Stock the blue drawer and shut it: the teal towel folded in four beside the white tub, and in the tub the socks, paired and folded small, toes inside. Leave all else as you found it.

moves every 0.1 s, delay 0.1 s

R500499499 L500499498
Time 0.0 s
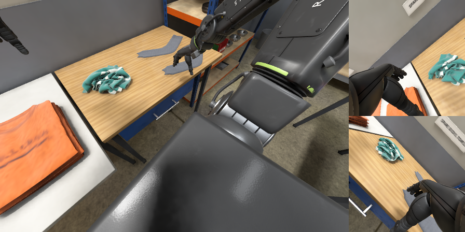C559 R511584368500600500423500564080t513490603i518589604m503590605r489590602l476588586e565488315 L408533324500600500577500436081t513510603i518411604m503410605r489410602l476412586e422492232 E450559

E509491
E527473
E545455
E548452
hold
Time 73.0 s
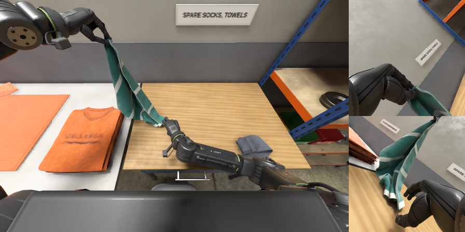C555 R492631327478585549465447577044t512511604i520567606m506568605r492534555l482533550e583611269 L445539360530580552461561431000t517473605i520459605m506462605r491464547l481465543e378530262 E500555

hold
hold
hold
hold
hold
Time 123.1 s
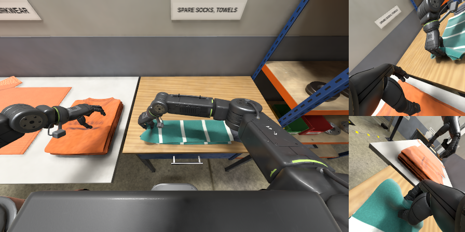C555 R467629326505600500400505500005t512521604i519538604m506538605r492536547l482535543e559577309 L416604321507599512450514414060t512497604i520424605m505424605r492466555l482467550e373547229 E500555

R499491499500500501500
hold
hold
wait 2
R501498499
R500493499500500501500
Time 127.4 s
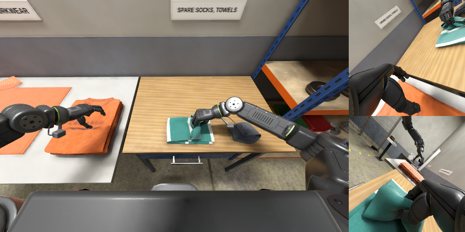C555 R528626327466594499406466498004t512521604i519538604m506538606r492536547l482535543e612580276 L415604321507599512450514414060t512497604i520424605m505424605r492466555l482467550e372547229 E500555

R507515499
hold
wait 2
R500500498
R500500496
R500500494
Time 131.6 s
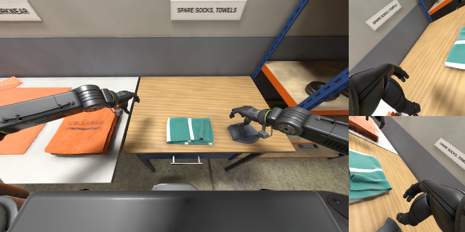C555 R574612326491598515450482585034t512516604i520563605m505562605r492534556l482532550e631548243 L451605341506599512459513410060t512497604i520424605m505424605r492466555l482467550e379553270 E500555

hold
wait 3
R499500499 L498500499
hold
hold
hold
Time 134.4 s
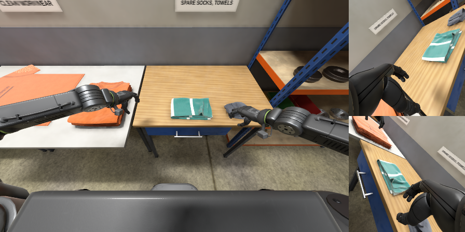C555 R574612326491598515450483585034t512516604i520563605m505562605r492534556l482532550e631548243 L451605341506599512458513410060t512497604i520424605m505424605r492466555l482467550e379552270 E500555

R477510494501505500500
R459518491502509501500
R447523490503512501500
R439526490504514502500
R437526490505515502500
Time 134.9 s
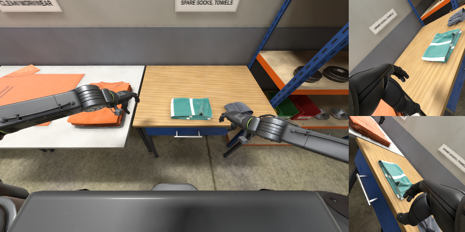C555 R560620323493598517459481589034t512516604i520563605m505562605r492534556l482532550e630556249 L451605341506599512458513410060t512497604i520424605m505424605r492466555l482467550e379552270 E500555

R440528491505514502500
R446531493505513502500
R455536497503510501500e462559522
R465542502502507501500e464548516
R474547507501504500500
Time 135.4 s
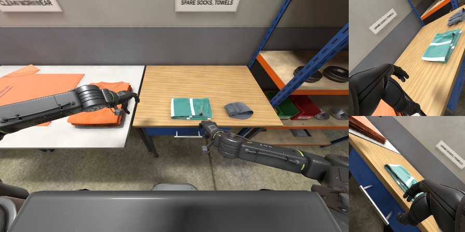C555 R536633321494597524478475594034t512516604i520563605m505562605r492534556l482532550e617584263 L451605341506599512458513410060t512497604i520424605m505424605r492466555l482467550e379552270 E500555

R482550511501502500500
R489544511
R494535509
R498521505
hold
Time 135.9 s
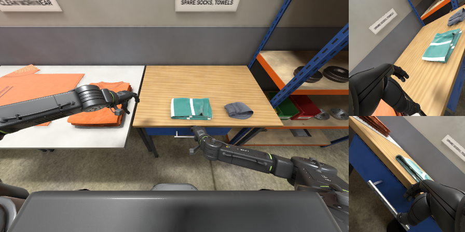C555 R530652325495597525480474595034t512516604i520563605m505562605r492534556l482532550e606597265 L451605341506599512458513410060t512497604i520424605m505424605r492466555l482467550e379552270 E500555

hold
Rm500501500
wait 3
R500509501
R499517503
R499523505m500502500
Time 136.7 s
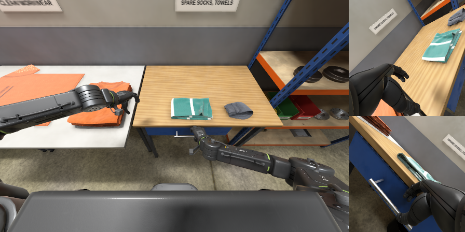C555 R530654326495597525480474594034t512516604i520563605m505562605r492534556l482532550e605598265 L451605341506599512458513410060t512497604i520424605m505424605r492466555l482467550e379552270 E500555

R499525507e491507503
R500526508m499504500e490507504
R499524508e490507504
R500516504e494505502
R501509504t500505500i500495500m500497500
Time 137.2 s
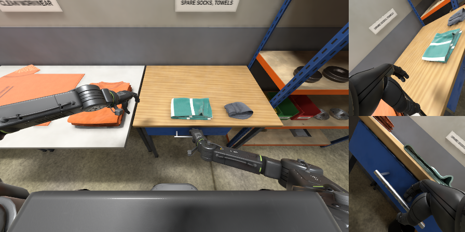C555 R529663328495596526480474594033t512516604i520563605m505560605r492534556l482532550e601602265 L451605341506599512458513410060t512497604i520424605m505424605r492466555l482467550e379552270 E500555

Rm500496500
Rt500505500i500495500m500496500
Rt500504500i500495500m500496501
Rt500504500i500495500m500497501
Rt500504500i500495500m500496501
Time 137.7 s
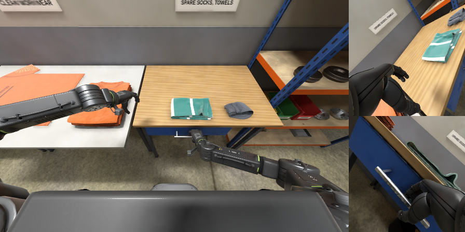C555 R529666329495596526480473594021t512521604i520557605m505553605r492534556l482532550e600602265 L451605341506599512458513410060t512497604i520424605m505424605r492466555l482467550e379552270 E500555

Rt500504500i500495500m500495500
Rt500504500i500495500m500495500
Rt500505500i500495500m500494500
Rt500505500i500495500m500495500
Rt500505500i500495500m500496500
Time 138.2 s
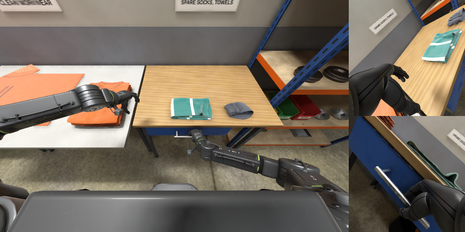C555 R529666329495597525480474595008t513527605i520549605m505546606r492534556l482532550e600602265 L451605341506599512458513410060t512497604i520424605m505424605r492466555l482467550e379552270 E500555

Rt500505500i500495500
Rt500505500i500495500
Rt500505500
Rt500506498i499495498m499496498
Rt502519491i496487494m499490494r500500498l500501499
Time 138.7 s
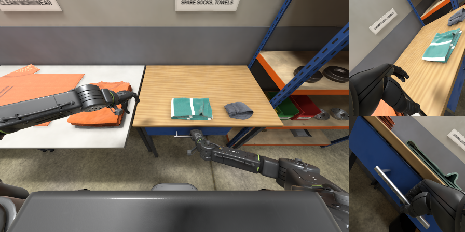C555 R529666329495597525480474595000t513532605i521546607m506542606r492534556l482532550e600602265 L451605341506599512458513410060t512497604i520424605m505424605r492466555l482467550e379552269 E500555

Rt504531482i495481490m498485490l500500498
Rt505532480i495482490m499485490r500500497
Rt504528483m500490493l501500498
Ri496481490m499494496r500500498l501501498
R499497498t504527483i495483492m499494496r500500498
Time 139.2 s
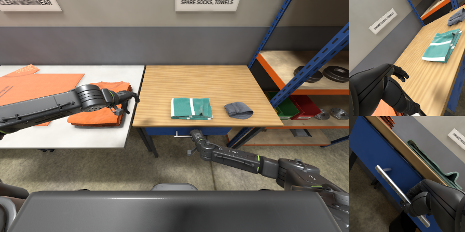C555 R529667328495597525480474595000t514539602i520543605m504532600r492534553l483533547e600602265 L451605341506599512458513410060t512497604i520424605m505424605r492466555l482467550e379552269 E500555

R499497491r500500498l500500498
R499497482i495482491r500500498l500500498
R499497467r500500498
R499497455r500500498l500500498
R499497448r500500498l500501499
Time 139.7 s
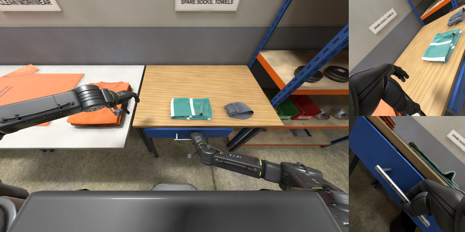C555 R529667322495597525480474595000t514539602i520544606m504532600r492534550l482533545e601603262 L451605340506599512458513410060t512497604i520424605m505424605r492466555l482467550e379552269 E500555

R499498447
R499498447
R499498447r500501499l500501499
R499498446
R498498446
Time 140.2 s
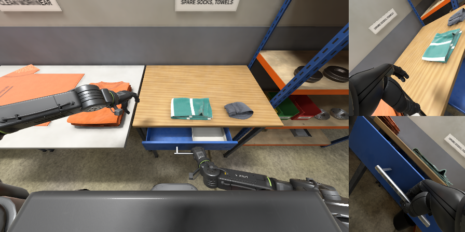C555 R529667300495597525480474595000t514539602i520544606m504532600r492534548l482535543e605604250 L451605340506599512458513410060t512497604i520424605m505424605r492466555l482467550e379552269 E500555

R498498446
R498498446r499501499
R498498446
R498498448
R498498455
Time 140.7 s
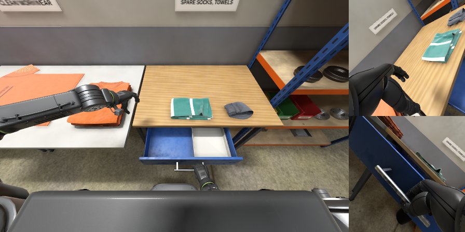C555 R529667279495597525480474595000t514539602i520544605m504532600r491535547l482535543e606603238 L451605341506599512458513410060t512497604i520424605m505424605r492466555l482467550e379552269 E500555

R498498464
R498498477
hold
hold
hold
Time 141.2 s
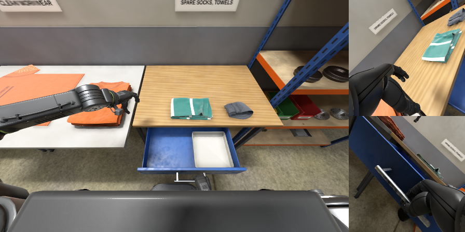C555 R529667268495597525480474595000t514539602i520544605m504532600r491535547l482535543e607603232 L451605341506599512458513410060t512497604i520424605m505424605r492466555l482467550e379552270 E500555

hold
R498497496t503521488i496486493m499495496r500501500
Rt501507497i499495498m500498499r500501500
Rt500499500i501500500m500501500r500499500
R499497496t500499500i501501500m500501500r500499500
Rt500499500i500501500m500502500
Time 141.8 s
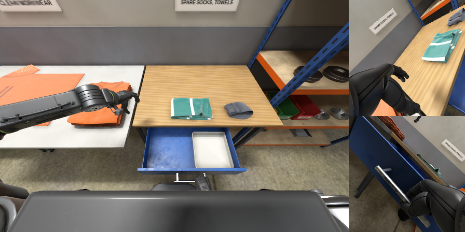C555 R529667268495597525480474595000t514538602i520545606m504533600r491536547l482535543e607603232 L451605341506599512458513410060t512497604i520424605m505424605r492466555l482467550e379552270 E500555

R499497496t500498500i500501500m500502500
R499498496t499493500i500506499m500509501r500500501l500499501
R500497496t498485502i500512499m501520503
R500491495502499501500t498483502i500515498m502526502r500499505l500498504
R501484495503499501500i499510500m502522502r500499504e505493490
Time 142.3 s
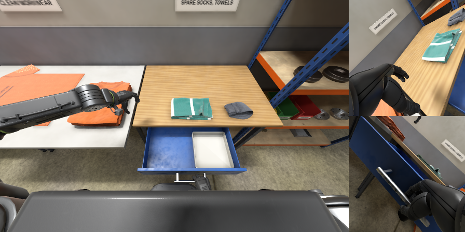C555 R529666267495597525480474594010t514528603i521555605m505548603r492535548l482534544e607603232 L451605341506599512458513410060t512497604i520424605m505424605r492466555l482467550e379552270 E500555

R501474495506498501500i499503501m501509502l501498503e508490488
R500466496508497502500i499499501m500500502r500500502l501500504
R499461502509495502500m499497501
R498461511510495503500r500500502
R498462523510494503500r500500502l500500501
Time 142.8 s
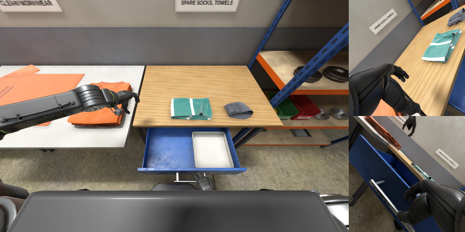C555 R529653267491594534476465591029t513519604i520560606m505560605r492534553l482533549e611599228 L451605341506599512458513410060t512497604i520424605m505424605r492466555l482467550e379552270 E500555

R498465533509494502500t500497500i500502500m500503500
R498468544505495501500t500491500i500508500m500508500
R499471552501497500500t500486500i500513500m500514500r500500501e506495531
R502474558496499499500t500485500i500515500m500514500
R504477561492501498500m500510500
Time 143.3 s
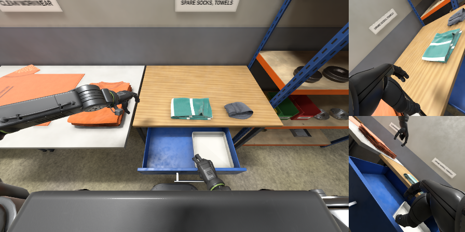C555 R528640282487590540471457586043t513511604i520568606m505568605r492534555l482533550e614595236 L451605341506599512458513410060t512497604i520424605m505424605r492466555l482467550e379552270 E500555

R505478562488502497500 L502500500
R506478562486502496500t500499500i500501499m500501500 L504500501t500502500i500498500m500498500
R507479561485503495500t500499500i500501500m500501500e494492553 L509502505499499501500
R508481560485503495500 L516504510497498501500m500498500
R508481559486503496500 L526508517496496501500
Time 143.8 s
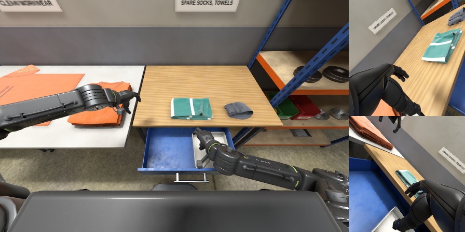C555 R530631311493597523472476593064t513501604i520578605m505577605r492534555l482533550e613593255 L453606342505599511459513410063t512498604i520423605m505423605r492466555l482467550e380553272 E500555

R509482559487503497500 L534511524494495502500
R510482558489503498500 L542513529493494503500
R510483557490503498500 L548515533493494503500
R510484556490503498500e485485538 L551516535493494503500e556507553
R510486556490503498500e485478540 L553517536492493503500
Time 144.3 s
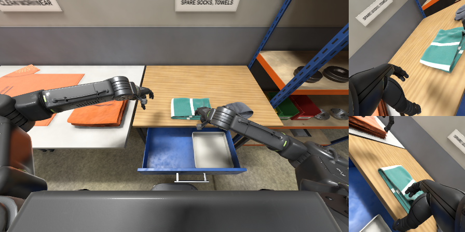C555 R534624336499600505476495597065t513501604i520578606m505578605r492534555l482533550e608589273 L469611353501600501466502406064t512499604i520422605m505422605r492466555l482467550e393556290 E500555

R510488556491502498500e485472541 L552517536492493503500
R510492556491502498500e482473539 L552517536493493503500
R510498556492503498500e477481535 L552519536493494502500
R510504555492503498500 L552520536494494502500
R510512555493503498500 L551521536494494502500
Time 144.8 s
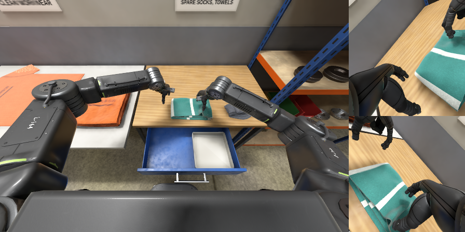C555 R539621360502599489480511597065t513501604i520578606m505578605r492534555l482533550e600579290 L491620369498599488475488404064t512499604i520422605m505422605r492466555l482467550e421559308 E500555

R510517552493502498500 L549520535495494502500
R508518544495502498500 L542518529496495501500
R506515534497501499500 L532514522497496501500
R503510519498501499500 L519508512
L508503504
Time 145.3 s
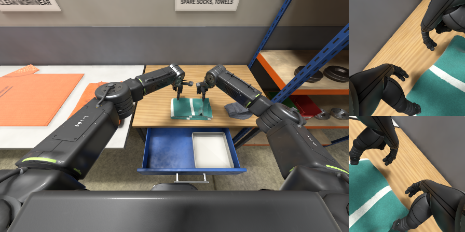C555 R542627379503598480482521596065t513501604i520578606m505578605r492534555l482533550e585577301 L508627381497598479482479404064t512499604i520422605m505422605r492466555l482467550e456564311 E500555

hold
hold
R499500499501500499500
R500500499
hold
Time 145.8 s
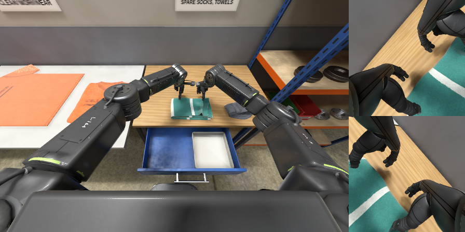C555 R542628381503598479483521596065t513501604i520578606m505578605r492534555l482533550e583576302 L511628383496598479483479404064t512499604i520422605m505422605r492466555l482467550e462565311 E500555

hold
hold
L498498497
hold
hold
hold
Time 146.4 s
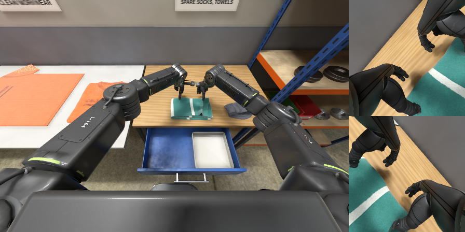C555 R542628381504598480483521596065t513501604i520578606m505578605r492534555l482533550e583576302 L511628383496598480483479404064t512499604i520422605m505422605r492466555l482467550e461565311 E500555

L498499498
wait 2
R499505498t500497500i500502500m500503500 L499505497t500504500i500497500m500497500
R500514498 L499515496
R500522497 L499524495i500497500
R500527497 L499529494
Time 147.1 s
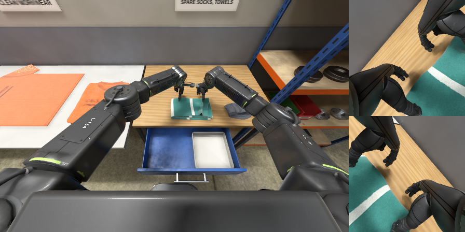C555 R543630381504598479483521596069t513498604i520580606m505580605r492534555l482533550e583577302 L510630383496598480483479404069t512502604i520420605m505420605r492466555l482467550e462566311 E500555

R500524497 L500525494
R500516497 L499517495
R500509497 L499509496
hold
Rt500501500 L499506497m500499501
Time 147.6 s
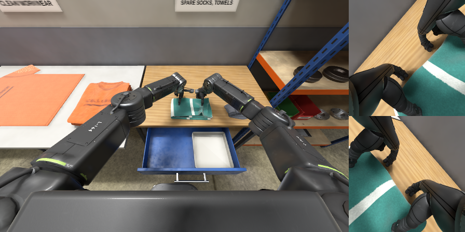C555 R543638381504598480483520596071t513497604i520581606m505582605r492534555l482533550e581581302 L511638383497598481483481403072t512503604i520418605m505419604r492466555l482467550e465570310 E500555

Rm501498501 L499504498498501500500
Rt499507501i500496500m501494501 L498504497t501494500i500507500m500507501
R501504498t499512500i500491499m500488500 L498504496t501488500i500512500m501512501
R501504496t500513500i500490499m500487500 L498504494t500488500i500514500m501513501
R501503494t500511500i500488500m500487501 L498503493t500488500i500513500m500513501
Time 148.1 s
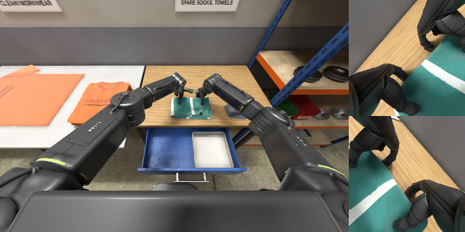C555 R543638381503598481483519597059t512504605i520577605m505575605r492534555l482533550e581581302 L511638382497598482482481403059t513497604i520427605m505424604r492466555l482467550e465571309 E500555

R501502494t500511500i500486500m500489500 L498501493t500488500i500513500m500512500
R500502495t500511500i500487500m500488500 L498501494t500488500i500512500m500512500
R500501495t500510500i500488500m500488500 L498501495t500489500i500511500m500512500
R500501496t500507500i500489500m500488500 L498501495t500501500i500511500m500512500
R500502496t500497500i500489501m500495500 L498502495t501496500i500501500m500501500
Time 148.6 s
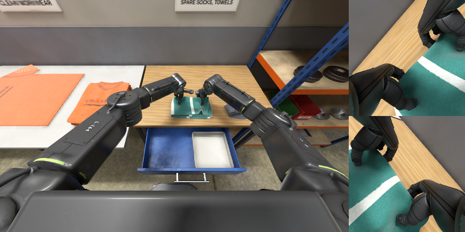C555 R543639379504598480483521596031t512514605i520559605m505557605r492534555l482533550e582581301 L510639380496598480482480404031t512487605i520444605m505443605r492466555l482467550e462571310 E500555

R500502496i500495500m500494500 L498502495t501486497i499505498m500505498r500500499l500500499
R500502495i500494500 L498502495t502476495i499509497m499508496r499500497l500500498
R501502495t501512498i499496498m500496498r500500499 L498502495t502475494i499511497m499510496
R501502495t502521496i498493497m500494496r500500498l500500498 L498503496m499508497l501500498
R501502496t502528493i498490496m500491495r500500497l501500498 L498503496t502482494i499507498m500507498r500500498l501499498
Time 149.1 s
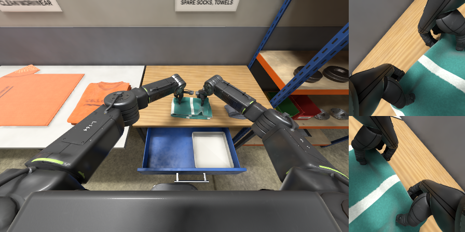C555 R543639378504598480483521596022t512514604i520550605m505549604r492534555l482533550e584582300 L510639379497598480482479404012t512476603i519453603m505451603r491466553l482467548e460571310 E500555

R501503496 L498503496t502482494m500507498r500500498
Ri499493498m499494498r500500498l501500498 L498504496i499507498m500508498r500500498l500500498
R501504496t502519494i499492497m499494498r500500498 L498504496t502482494m500509497r500500498l500500498
R501503496t502519494m499493498r500500498l500500498 L498504495i498508498r500500498
R501503495t502519494i498491497m500492498r500500498l500500498 L498503495t502481494m499509497r500499498l500500498
